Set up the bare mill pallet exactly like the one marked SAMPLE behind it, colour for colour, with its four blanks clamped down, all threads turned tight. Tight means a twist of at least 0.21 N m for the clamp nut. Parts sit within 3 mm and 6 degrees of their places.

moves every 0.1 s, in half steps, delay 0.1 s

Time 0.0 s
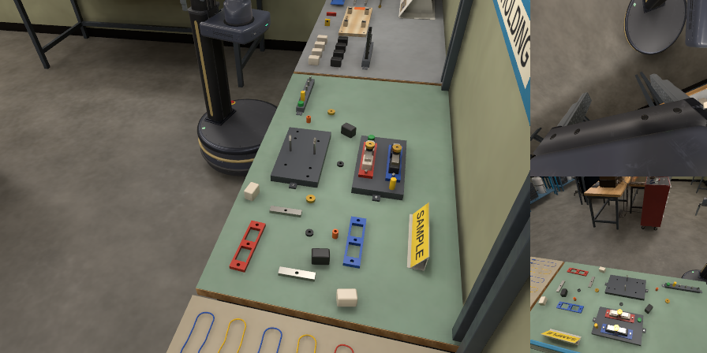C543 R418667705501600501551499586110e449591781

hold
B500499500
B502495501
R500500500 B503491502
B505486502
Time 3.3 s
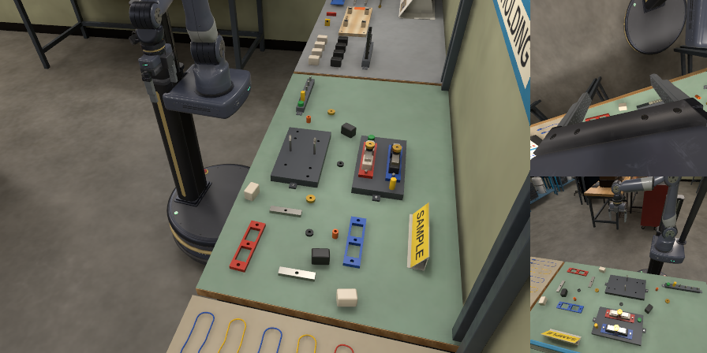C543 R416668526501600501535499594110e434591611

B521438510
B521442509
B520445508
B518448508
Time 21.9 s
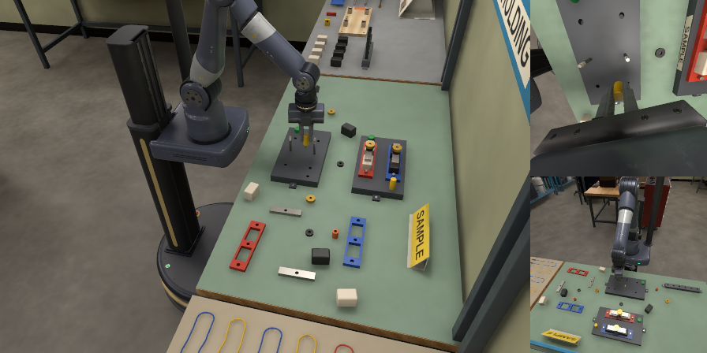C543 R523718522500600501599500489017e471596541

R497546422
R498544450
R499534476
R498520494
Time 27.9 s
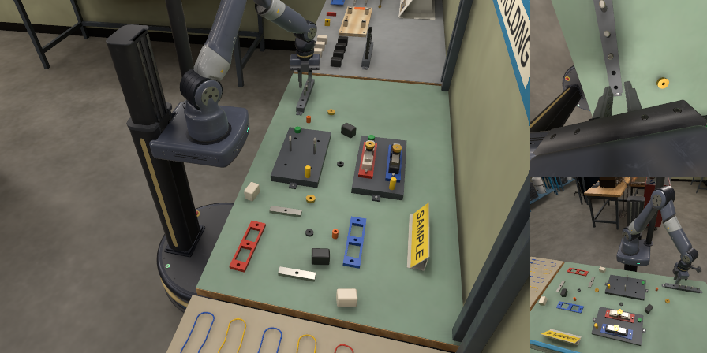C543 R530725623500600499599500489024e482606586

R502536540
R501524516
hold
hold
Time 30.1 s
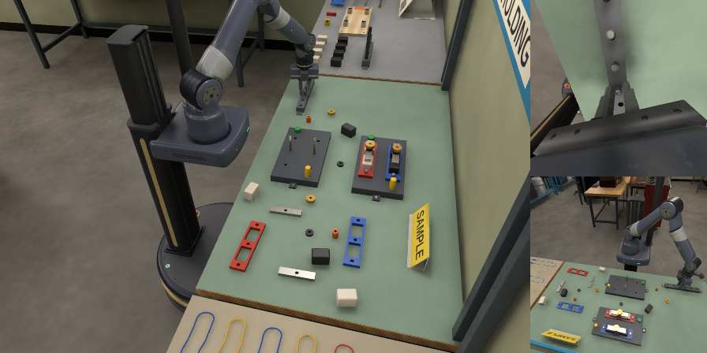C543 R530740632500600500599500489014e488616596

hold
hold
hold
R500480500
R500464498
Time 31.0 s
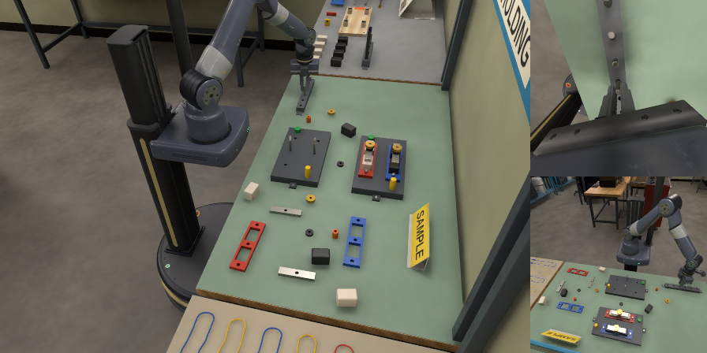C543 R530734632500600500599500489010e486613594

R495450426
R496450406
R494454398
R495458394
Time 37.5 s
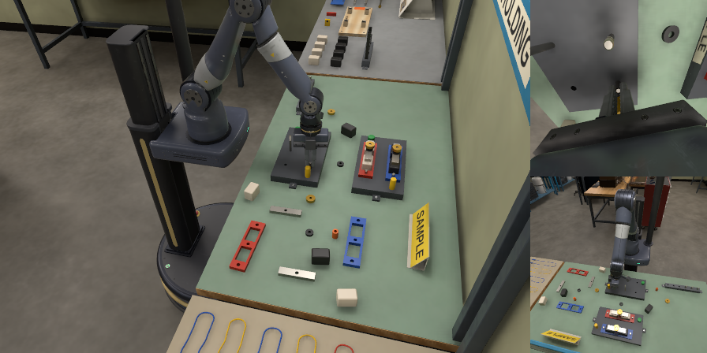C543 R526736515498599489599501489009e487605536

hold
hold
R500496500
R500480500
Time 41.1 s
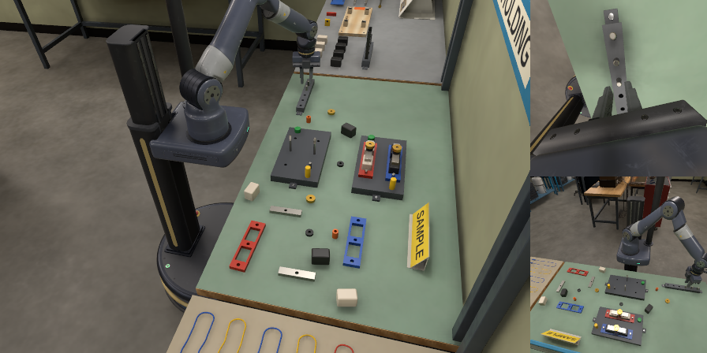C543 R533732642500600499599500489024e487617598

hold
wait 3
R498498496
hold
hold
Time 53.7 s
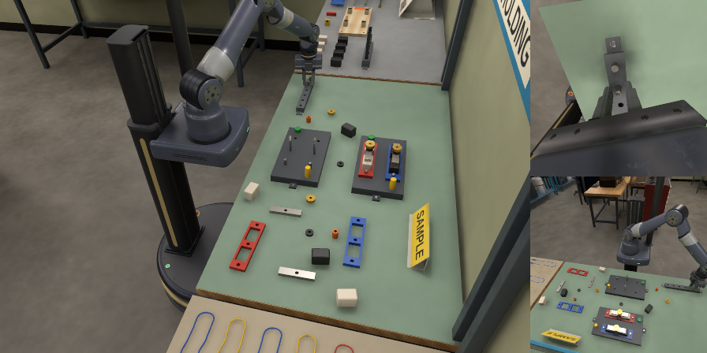C543 R536740651500600500599500489024e490626605

R498498498500500500476
hold
hold
hold
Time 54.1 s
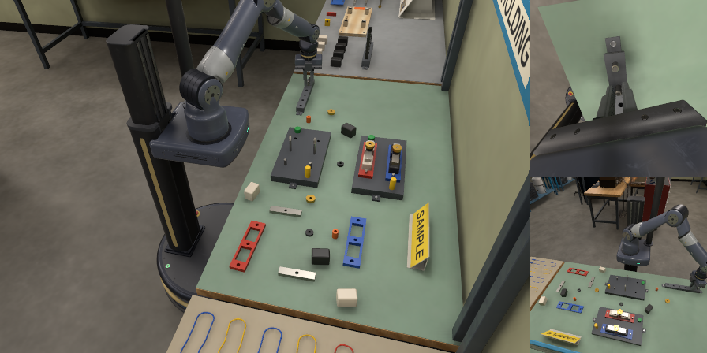C543 R536740651500600500599500489010e490626605

hold
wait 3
R498480498
R498464498
R500470498
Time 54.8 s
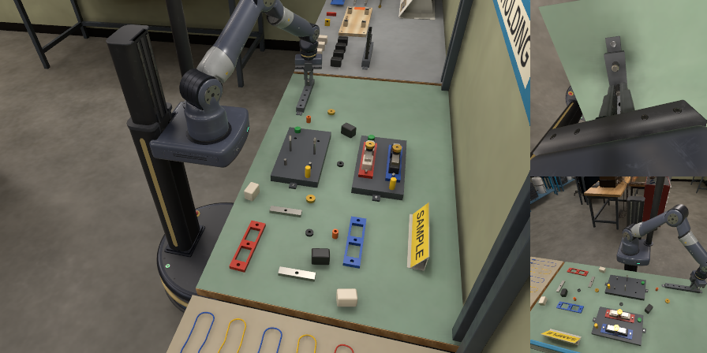C543 R536739651500600500599500489009e490625605

R500484496
R499478478
R498468454
R499466426
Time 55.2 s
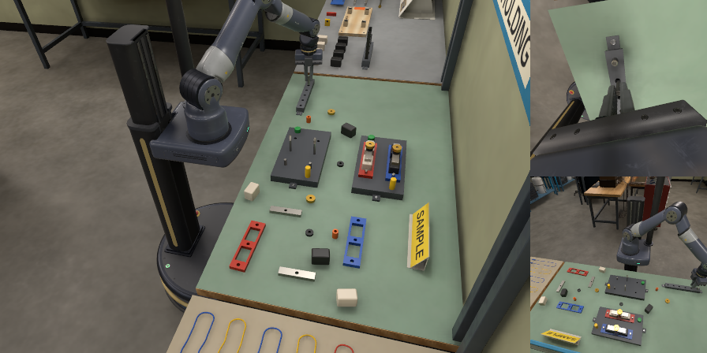C543 R536733650500600500599500489009e488621602

R500470404
R499474394
R499480392
R499484392
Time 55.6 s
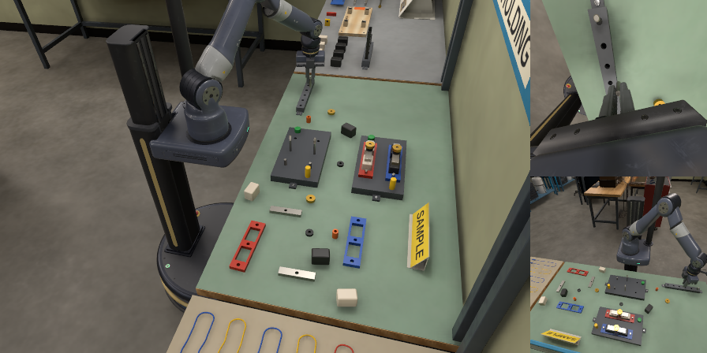C543 R536727631500600501599500489009e486611591

R499486392
R501488392
R501490392498500500500
R499492390
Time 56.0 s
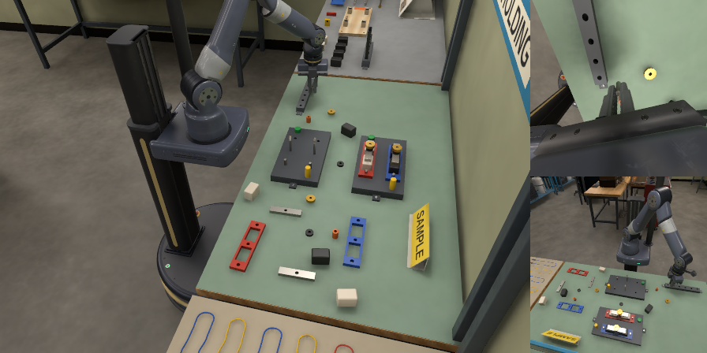C543 R536724607500600501599500489009e484605578

R499496390
R499498390
R501500392
R501506392
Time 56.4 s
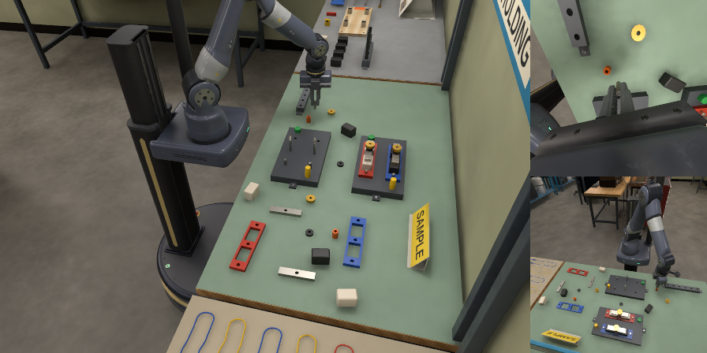C543 R537723583500600501599500489009e482601566

R499512392
R500520398
R500528410
R498532442
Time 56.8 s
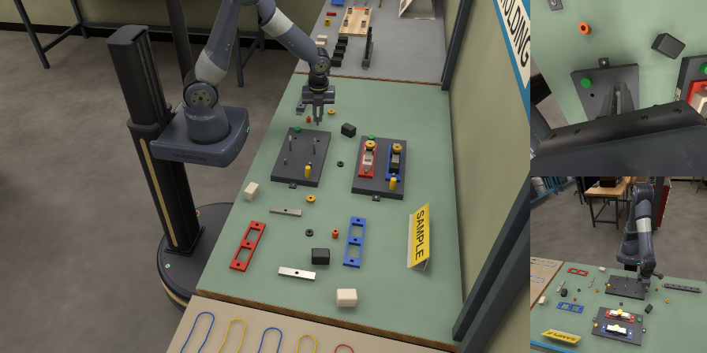C543 R537726560500600501599500489009e484601556

R499530470
R501518488
hold
hold
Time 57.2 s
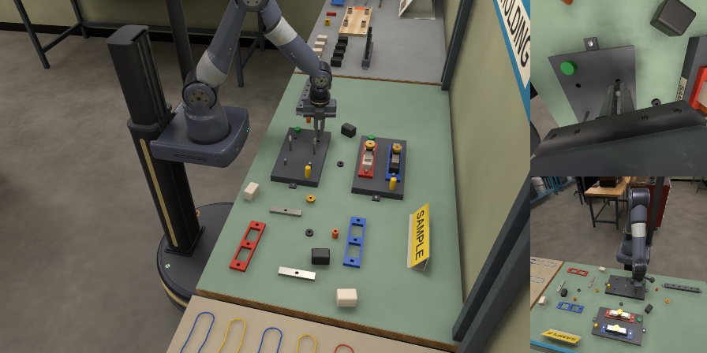C543 R537732552500600500599500489009e488603552

hold
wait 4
R496504500
R494508500
R496510500
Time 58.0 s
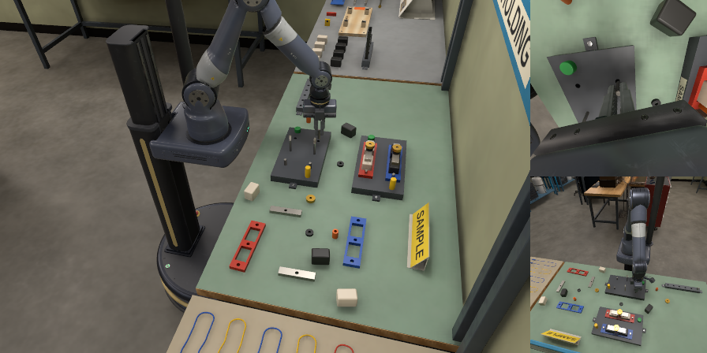C543 R537732552500600500599500489009e488604552

R498510500
R498510500502500500500
R498510498
R498512498
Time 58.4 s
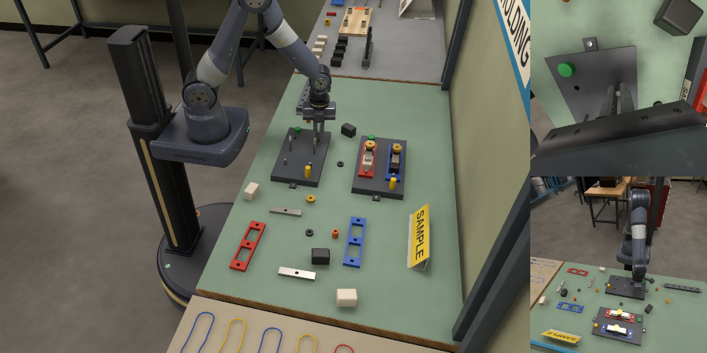C543 R537734552500600501599500489009e490605552

R498516500
R498514500
R498512500
hold
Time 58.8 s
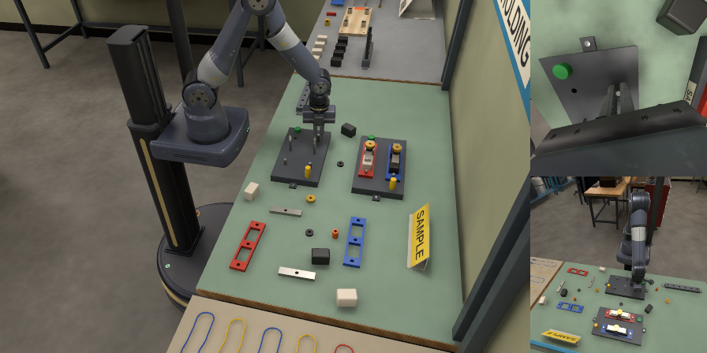C543 R537738552500600501599500489009e492606552

hold
hold
R498500500500500500510
hold
hold
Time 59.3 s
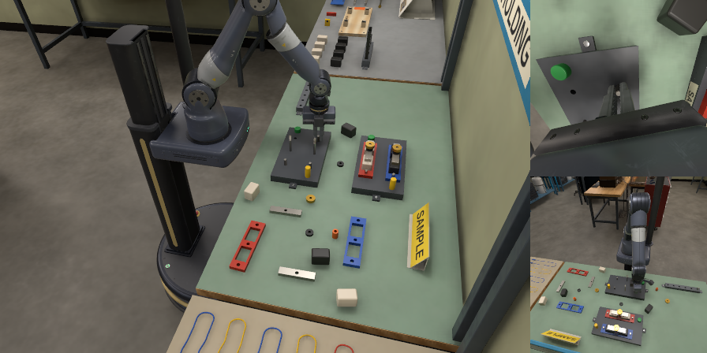C543 R537738552500600501599500489012e493607552

hold
R500490498
R500474498
R498470500
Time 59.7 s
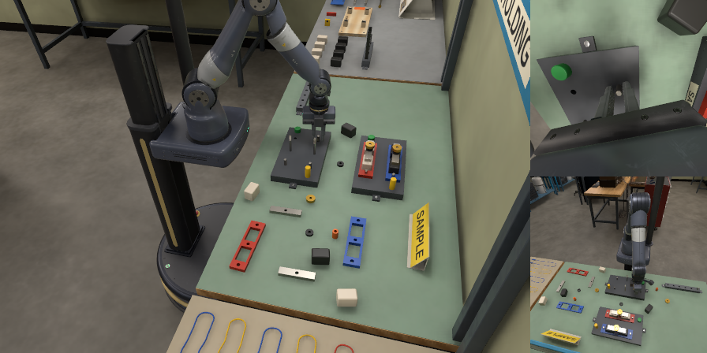C543 R537738552500600501599500489019e492606552

R498480500
R500480510
R501464530498502500500
R500454558498504500503
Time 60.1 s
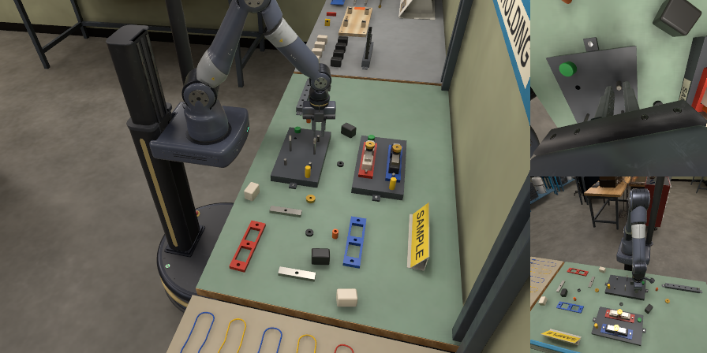C543 R537733553500600501599500489019e489604553

R498460582
R502470598500504500500
R502478604
R502484604502504500500
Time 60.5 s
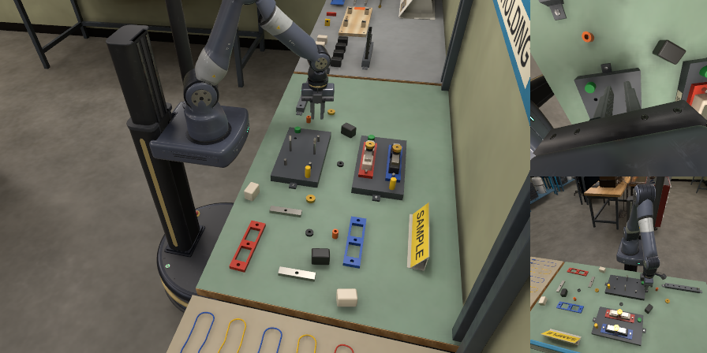C543 R537724569500600499599500486022e483601561

R502488602502506500500
R501490606502506500503
R499492606502506500500
R502494604502506500500
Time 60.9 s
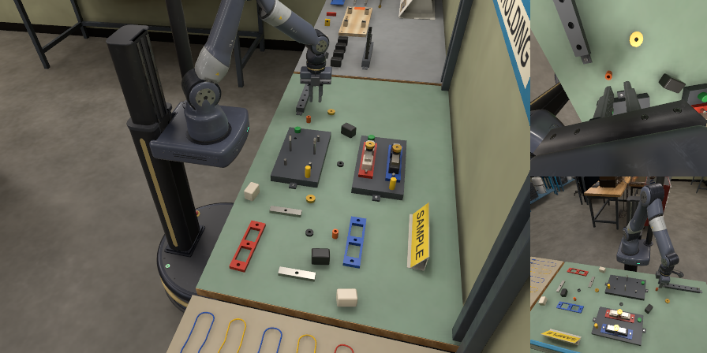C543 R537721593500600499598500483022e482602571

R502496604502506500500
R501500606
R501502606502504498500
R502504604502506500500
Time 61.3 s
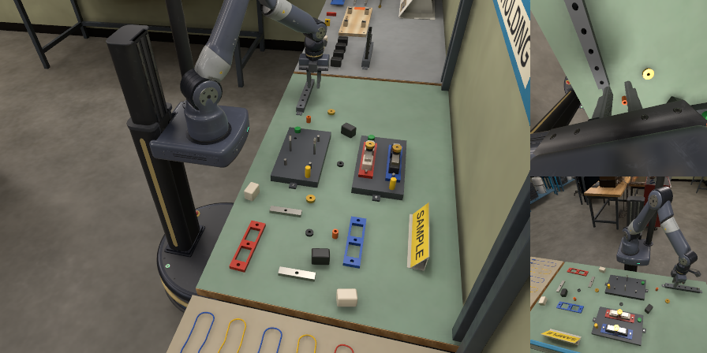C543 R538721616500600500598500479025e484606582

R502506602502506500500
R502512602
R502516604500504500500
R502522598500504500500
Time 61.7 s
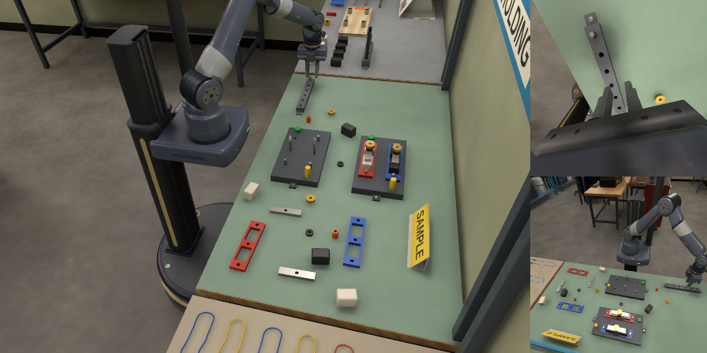C543 R538723639500600500597500475025e486614594

R500530590502504500500
R499534570
R500532540502502498500
R501522514
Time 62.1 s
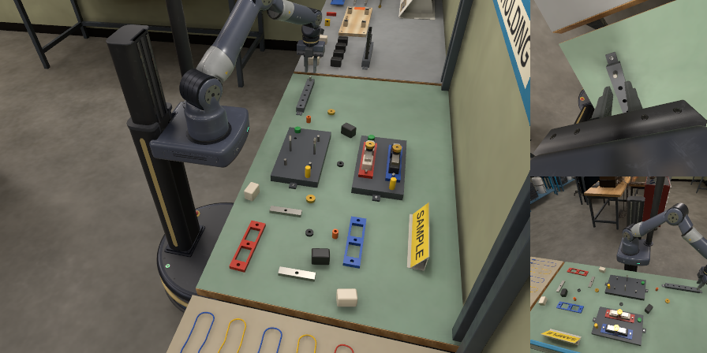C543 R538729659499600499596500472025e489625607

hold
R498500500
hold
hold
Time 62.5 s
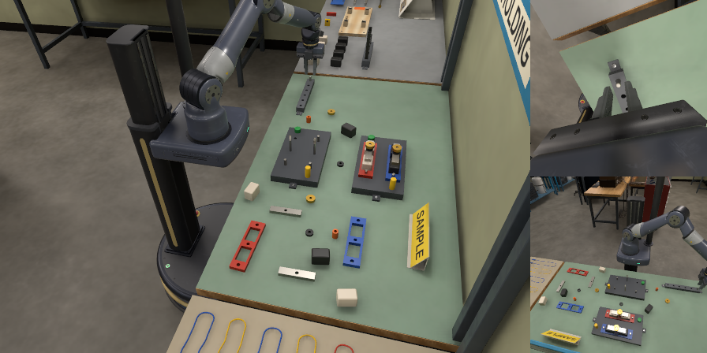C543 R539732661500600500596500472025e490628608

R498510498
R498522498
R498530498
R500528498
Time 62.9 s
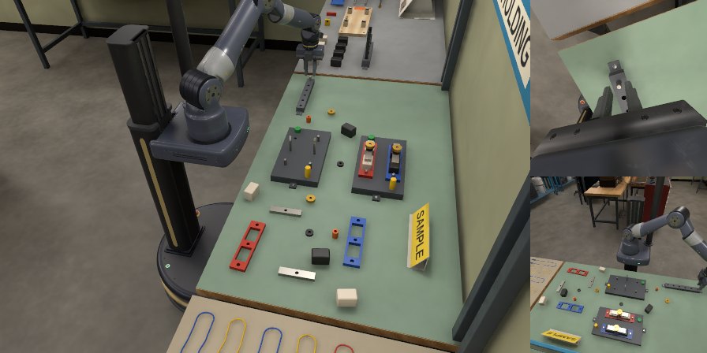C543 R538735661500600500596500472025e490629609

R500520498
R500510498
R498504498
hold
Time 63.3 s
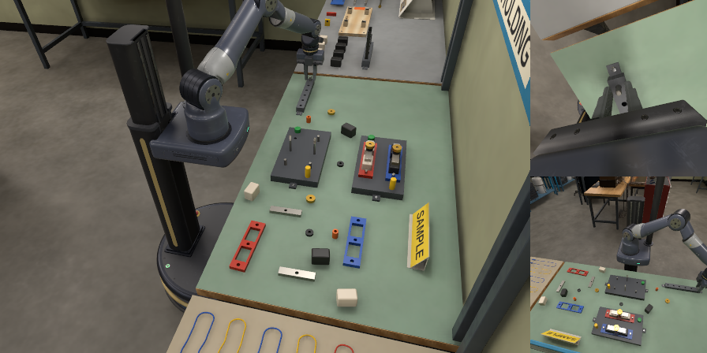C543 R539740661500600500596500472025e491631610

hold
R498498500500500500475
hold
hold
hold
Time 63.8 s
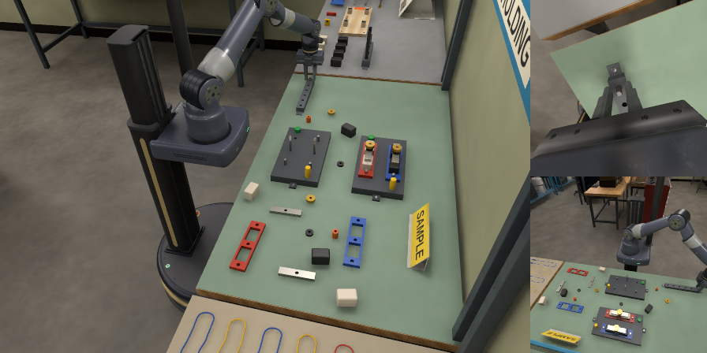C543 R539740661500600500596500472025e491631610

hold
hold
hold
hold
